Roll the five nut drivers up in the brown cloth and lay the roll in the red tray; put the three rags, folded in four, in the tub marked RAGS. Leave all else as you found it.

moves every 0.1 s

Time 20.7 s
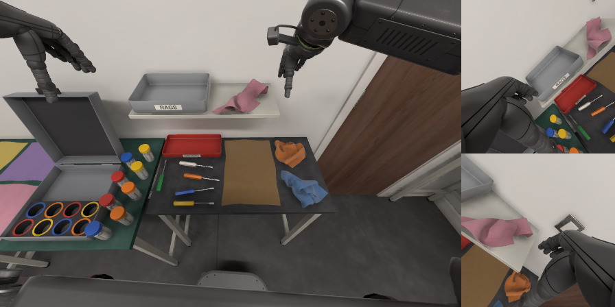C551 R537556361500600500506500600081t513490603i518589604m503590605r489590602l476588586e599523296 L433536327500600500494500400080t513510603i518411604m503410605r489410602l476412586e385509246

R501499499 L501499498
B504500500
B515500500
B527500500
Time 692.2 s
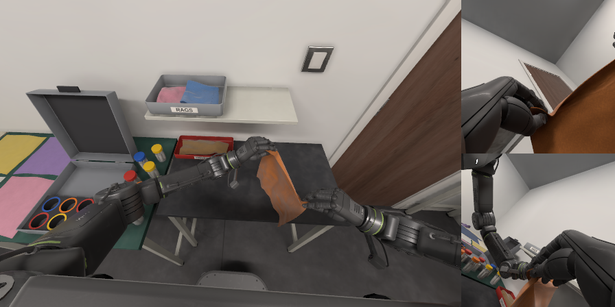C551 R553607300427557537449418526000t511538605i519542605m501541607r490538602l477540592e632553236 L537607347596518522483598496000t514463602i519454605m504456604r489459602l477458591e433602298

hold
hold
hold
hold
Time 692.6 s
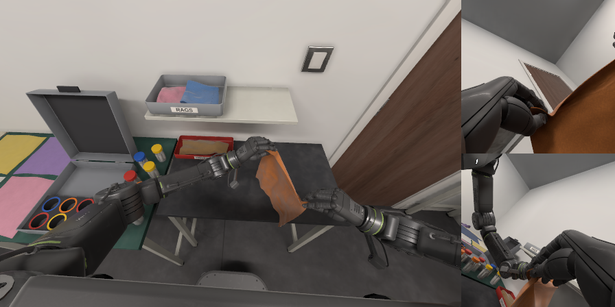C551 R553607300427557537449418526000t511538605i519542605m501541607r490538602l477540592e632553236 L537607347596518522483598496000t514463602i519454605m504456604r489459602l477458591e433602298

hold
hold
hold
R496502506 L495503507500500497500
R492505513 L492506515501500495500
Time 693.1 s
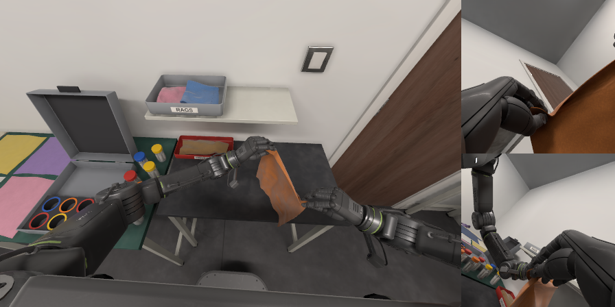C551 R552607301427557537449418526000t511538605i519542605m501541607r490538602l477540592e632553237 L536608349596516522485599496000t514463602i519454605m504456604r489459602l477458591e433602298

R489508518 L489509519501500493500
R487509518 L487510519501500494500
R485509516 L485509517501500496500
R483509514 L483509515
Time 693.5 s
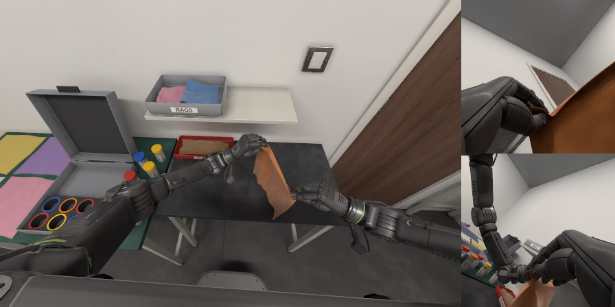C551 R548611308427557537449418526000t511538605i519542605m501541607r490538602l477540592e631559243 L531611355597509522491600498000t514463602i519454605m504456604r489459602l477458591e438602299

R481509512 L481509512
R479510510 L479510510
R478511506 L478511508500499503500
R478513504 L478513505499499505500
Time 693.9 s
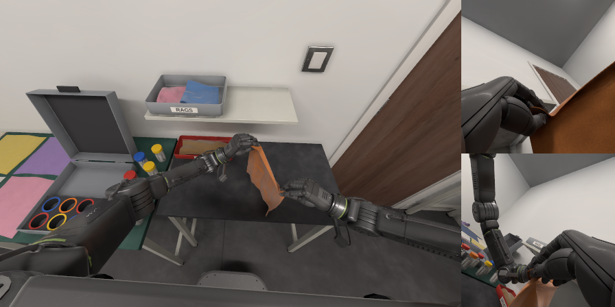C551 R541615312426557537449418526000t511538605i519542605m501541607r490538602l477540592e629565250 L524615359597511522489599498000t514463602i519454605m504456604r489459602l477458591e439601300

R477514502 L478513503498499508500
R477516501 L478514502498500509500
R477516501 L477514501498500509500
R478517501 L477516501498500510500
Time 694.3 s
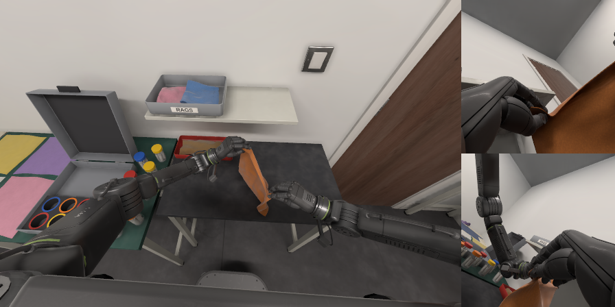C551 R533621313427557537449418526000t511538605i519542605m501541607r490538602l477540592e627572255 L517621360595522522479598495000t514463602i519454605m504456604r489459602l477458591e433600300

R478517500 L478516500498500510500
R477517497 L479515499497500511500
R477517495 L478515496497500512500
R478517494 L478516494497500512500
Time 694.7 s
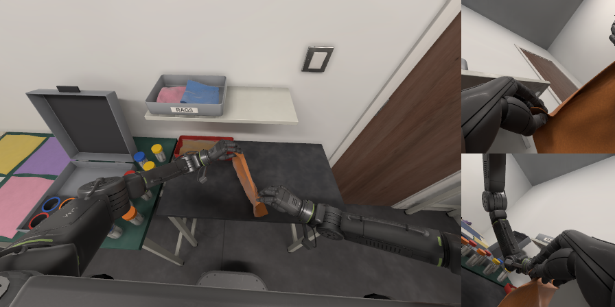C551 R525627312427557537449418526000t511538605i519542605m501541607r490538602l477540592e623580259 L509627360591536521465593492000t514463602i519454605m504456604r489459602l477458591e425598299

R478517493 L477516493497500512500e479488500
R478517493 L478516493498501512500e481488500
R478517493 L479515494498501513500
R479518493 L479516493497500513500
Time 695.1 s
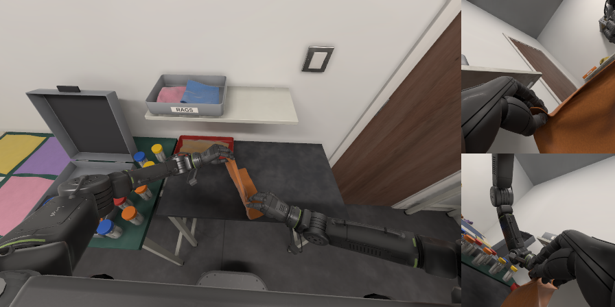C551 R517634310427557537449418526000t511538605i519542605m501541607r490538602l477540592e618588261 L501634358584550519451587489000t514463602i519454605m504456604r489459602l477458591e418594298

R479517492 L479516493497500512500
R479517491 L479516492497500512500
R478517491 L479515492497501512500
R479517492e484518503 L480515492497500512500
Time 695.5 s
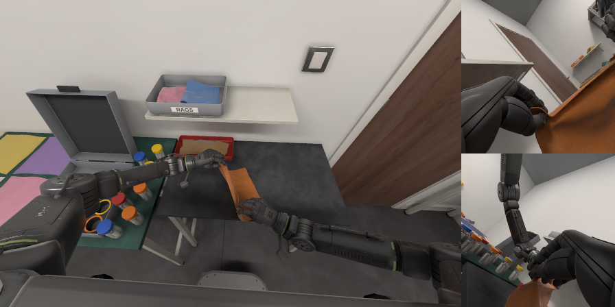C551 R510640308427557537449418526000t511538605i519542605m501541607r490538602l477540592e613595261 L494640355576563517439578486000t514463602i519454605m504456604r489459602l477458591e412590297

R479516492e483517503 L480515492498500512500
R479517492e483517502 L479515493498500512500
R478516492e482518500 L479515492498501511500
R478516491e482518500 L479515493497500511500
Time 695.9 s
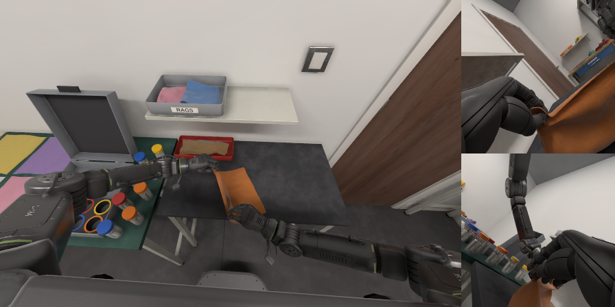C551 R502647305427557537449418526000t511538605i519542605m501541607r490538602l477540592e607602262 L486647353566573515429568484000t514463602i519454605m504456604r489459602l477458591e407587296

R478515491e482517499 L479514493497500511500
R480514492e482516499 L480513493498500511500
R486509494e488510499 L487509495
Re494505500 L494504497
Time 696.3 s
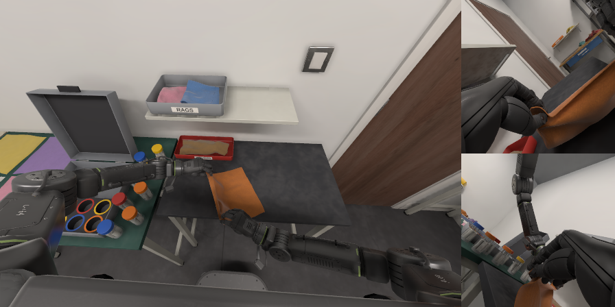C551 R496651303427557537449418526000t511538605i519542605m501541607r490538602l477540592e601608261 L480651351558580514422560482000t514463602i519454605m504456604r489459602l477458591e404584295

R499501498
hold
L500499499
L500499499
hold
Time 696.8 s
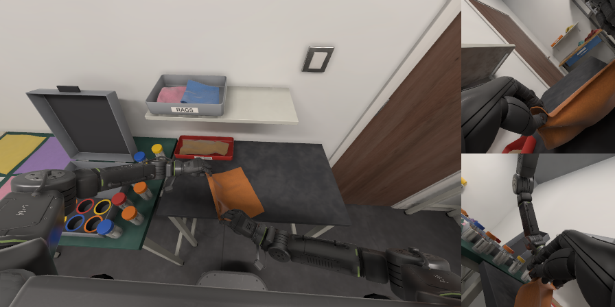C551 R496651303427557537449418526000t511538605i519542605m501541607r490538602l477540592e600608261 L479651351558581514421559482000t514463602i519454605m504456604r489459602l477458591e404583295

R501500498 L501499499
R502500498 L502499499
hold
hold
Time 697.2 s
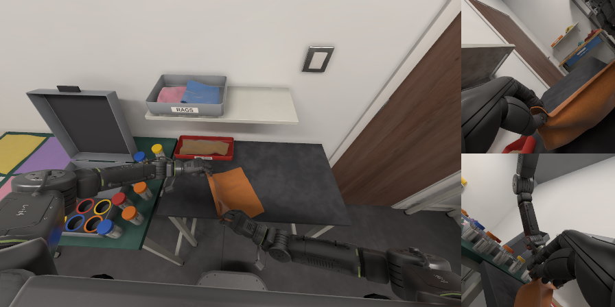C551 R496651303427557537449418526000t511538605i519542605m501541607r490538602l477540592e600608261 L480651351558581514421559482000t514463602i519454605m504456604r489459602l477458591e404584295

hold
hold
R502498501497504496500 L502499500499500502500
R504497503493508492500 L504498502498499503500
R505496503490510490500 L505497503498499503500
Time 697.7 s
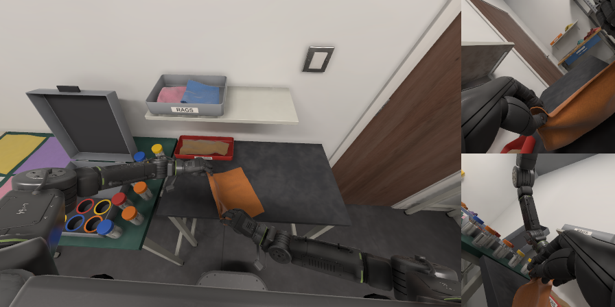C551 R497651304433563538446423534000t511538605i519542605m501541607r490538602l477540592e601609257 L481651351556582513420557481000t514463602i519454605m504456604r489459602l477458591e404583296

R503495502490510490500 L505497502498498503500
R502493502491509491500 L505498502498498503500
R504494502491509491500 L504497502
R508497503490510490500 L504497503499499503500
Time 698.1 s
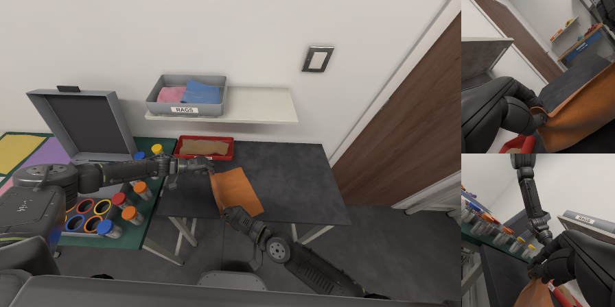C551 R497649305444575536442434548000t511539605i519542606m501542607r490538602l477540592e592617234 L482650352553584512419554478000t514463602i519454605m504456604r489459602l477458591e405581297

R512500503489512488500 L504497502498499503500
R512501504489513487500 L505498503498498503500
R510500505489513487500e443504470 L506497504498498503500
R509499505488515490500e454501482 L507498504498498504500
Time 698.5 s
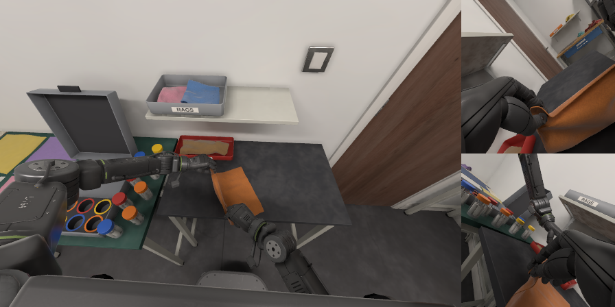C551 R501649307459585533441448562000t511539605i519543606m501542607r490538602l477540592e569622214 L484650354550586511418551475000t514463602i519454605m504456604r489459602l477458591e406580300

R509498506487517494500e462500488 L508498504497498504500
R510498506486519497500e466499491 L508498505497497505500
R509499505486520498500e469499495 L508498505496497505500
R509499505487521498500e472500498 L508498505496497505500
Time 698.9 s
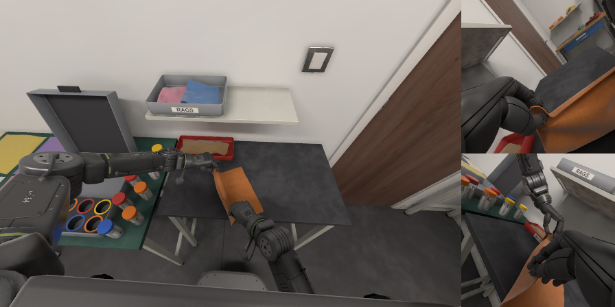C551 R504649309471592524456464583000t511539605i519543606m501542607r490538602l477540592e557622211 L486650356544589508416545470000t514463602i519455605m504456604r489459602l477458591e408577303

R509499506487520497500e475501502 L509499505496497504500
R509498506487520497500e478502507 L509499505496497504500
R509498507487520498500e482502510 L509498505496497505500
R510499506490520500500e487501508 L509499505496497505500
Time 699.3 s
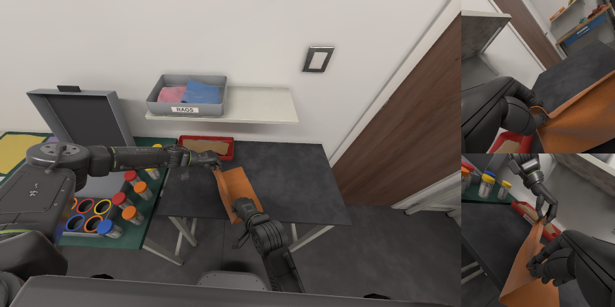C551 R508649311478596515478480595000t511539605i519544606m501542607r490538602l477540592e549622212 L489650358539592505415538465000t514462602i519455605m504456604r489459602l477458591e412574306

R510501505493520503500e490500503 L510500505496497505500
R511502504496520504500e492499499 L510502505496496504500
R511503503497520505500e492498498 L510503505496496504500
R511504503498520505500e492498498 L510502505496496504500
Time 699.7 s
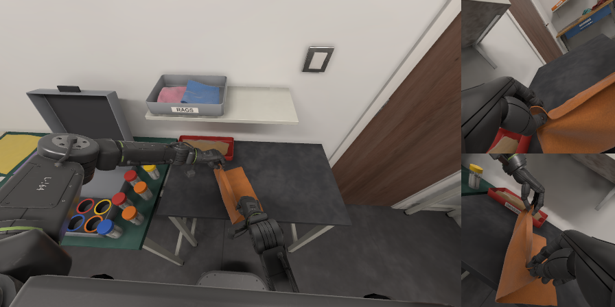C551 R511650313477596515503485599000t511539605i519544606m501542607r490538602l477540592e546622213 L492651360535594501415532459000t514462602i519455605m504456604r489459602l477458591e416571310

R511504504498520505500e491498499 L510502505496497504500
R511504504498520505500e491499501 L510502505496497504500
R511503504498520505500e492499502 L510502505496497504500
R510504503499520505500e493500502 L510503504496497504500
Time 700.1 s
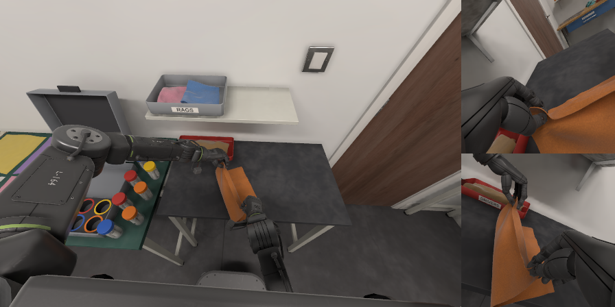C551 R515652315475595519529489595000t512539605i519544606m501542607r490538602l477540592e543621212 L496652362530595498415526454000t514462602i519455605m504456604r489459602l477458591e422569313

R508505503500519504500e494500502 L508504504497497504500
R508506502501518502500e495500502 L508506502497497503500
R507506502501517502500e496500503 L508505503497496502500
R508506501501517502500e496500504 L508506503497496502500
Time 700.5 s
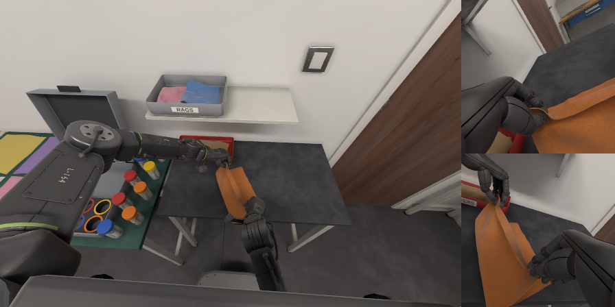C551 R518654316476594525550490586000t512539605i519544606m501541607r490538602l477540592e541621213 L498654363527596494416521449000t514462602i519455605m504456604r489459602l477458591e427568315

R508507501501518502500e497501505 L508506503498497503500
R508507502501518502500e498502507 L508506503498497503500
R507506502501518502500e499503509 L508506503498497503500
R507506502501517502500e499503510 L508506503497497502500
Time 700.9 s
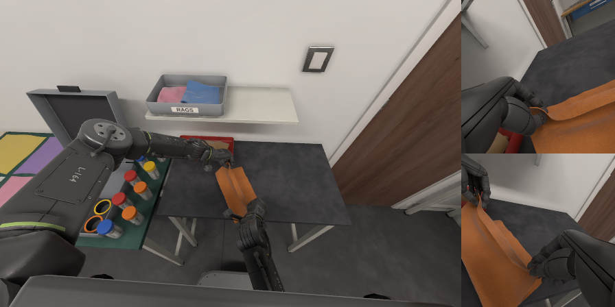C551 R520656317480593531568490573000t512539605i519544606m501541607r490538602l477540592e541622215 L501657365524597492418516446000t514462602i519455605m504456604r489459602l477458591e433569317

R507506502501517502500e500503510 L508506502497497502500
R506504501501513502500e500502508 L506504501
R503502500
hold
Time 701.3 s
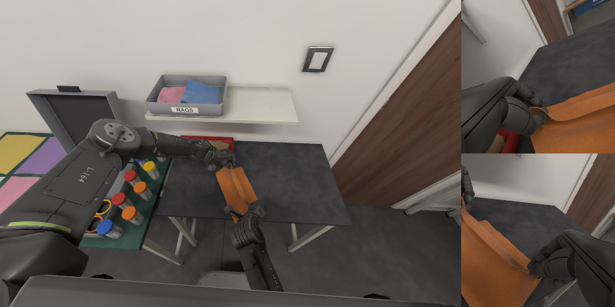C551 R522658318482592535578491563000t512539605i519544606m501541607r490538602l477540592e541622217 L503658365523597491419514444000t514462602i519455605m504456604r489459602l477458591e437569317

hold
hold
R503504500500502500500e502502504 L503504500499500501500
R506509501500505500500e504503507 L506508502499500502500
R508512502500507500500e505504509 L508511503498500503500
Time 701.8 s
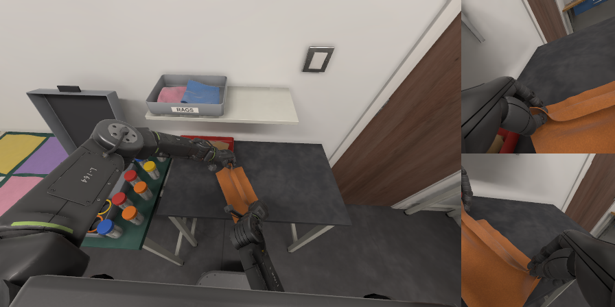C551 R523660318483592535579491561000t512539605i519544606m501541607r490538602l477540592e542623218 L503660366522597490418513444000t514462602i519455605m504456604r489459602l477458591e439570318

R508512502500508500500e505503510 L509512503498500504500
R508512502500507500500e505503510 L509512503498500504500
R507512502500507500500e505503510 L508511503499499503500
R507510502500505500500e507503510 L507510502499499502500e516513497
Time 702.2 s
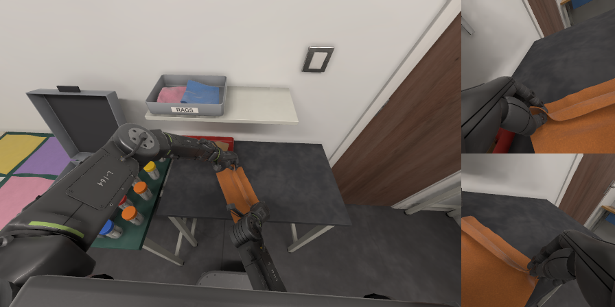C551 R526664319487592536584491553000t512539605i519544606m501541607r490538602l477540592e543624221 L506664367518597487418508443000t514462602i519455605m504456604r489459602l477458591e447573317

R505508501e510503509 L505509501499500502500e512513496
R504508500e512503508 L504508500499500502500e511512496
R504507500e512503508 L504508500e511512496
R503507501e512503508 L504508500500500502500e512512495
